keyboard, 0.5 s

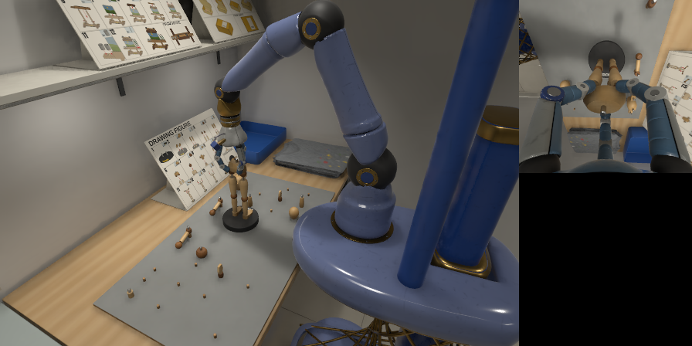R -91 483 871, 3 100 -1, -54 2 84, 39, tips 0 -25 145, 22 13 146, -28 16 147. Base. Camera 1514, -1 50 87, 100 3 0

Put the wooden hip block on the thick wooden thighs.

> f10 x15
